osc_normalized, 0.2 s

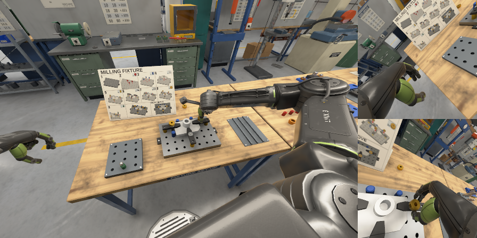R 483 -327 89, 1 0 -100, 81 -58 1, 31, tips 10 23 124, 23 71 125, 6 67 124, -10 43 56, -22 41 51. L 489 333 162, -1 0 -100, -90 43 1, 39, tips 15 -20 124, 24 -74 125, 6 -74 125, -10 -40 66, -21 -39 59. Base. Head -23 46. Camera 96 -31 569, 64 -27 -72, -39 -92 0

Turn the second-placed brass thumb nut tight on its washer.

[-0.006, -0.002, 0.001, 0.008, -0.003, 0.056, 0.34, 0.009, 0.000, 0.001, 0.000, 0.000, 0.000, 0.000, 0.012, 0.000, 0.001, -0.014, 0.015, -0.004, -0.001, 0.007, 0.002, -0.003, 0.000, 0.000, 0.000, 0.000, 0.18, 0.000, 0.000, 0.000, 0.000, 0.000, 0.000, 0.000, 0.000, 0.000, 0.000, 0.000, 0.000, 0.000, 0.000, 0.000, 0.000, 0.000, 0.000, 0.000, 0.000]
